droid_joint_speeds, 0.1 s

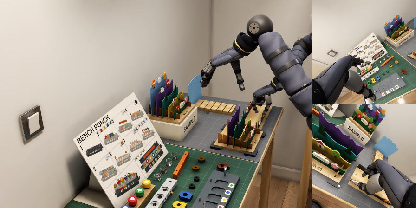R joints 48 37 -92 126 9 -89 91, 391 -81 89, 1 0 -100, 100 2 1, 9, tips 15 30 125, 16 64 125, 6 44 74, -10 40 66, -22 40 60. L joints 3 73 39 118 79 -100 17, 404 459 432, 0 0 -100, -100 0 0, 96, tips 15 12 123, 21 -106 124, 4 -106 125, -13 -107 122, -28 -104 102. Torso joints 812. Base. Camera 50 1599 929, 42 -80 -43, -89 -45 -4

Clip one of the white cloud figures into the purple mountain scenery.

[-0.04, 0.02, -0.02, -0.04, -0.05, 0.07, 0.01, 0.91, 0.000, 0.000, 0.000, 0.000, 0.000, 0.000, 0.000, 0.000, 0.000, 0.000, 0.000, 0.000, 0.000, 0.000, 0.000, 0.00, 0.00, 0.00, 0.00, 0.00, 0.00, 0.00, 0.00, 0.000, 0.000, 0.000, 0.000, 0.000, 0.000, 0.000, 0.000, 0.000, 0.000, 0.000, 0.000, 0.000, 0.000, 0.000, 0.000, 0.000, 0.000, 0.00]
